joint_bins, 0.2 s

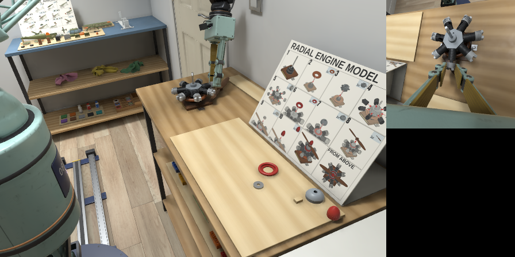R joints -25 57 85 -11 63 -146, 741 268 867, -29 -33 -90, -2 94 -34, 29. Torso joints 166. Camera 292 -753 1353, 26 80 -53, 93 -36 -9

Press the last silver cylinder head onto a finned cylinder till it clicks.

128 128 127 126 128 130 37 128
